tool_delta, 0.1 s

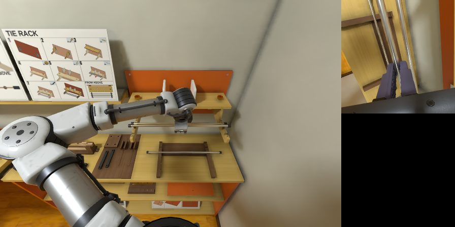R 38 427 439, -1 90 45, 0 -45 90, 9. Base. Head 0 39. Camera 731, 0 63 78, 100 0 0

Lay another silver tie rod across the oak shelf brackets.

R501497510497500500491
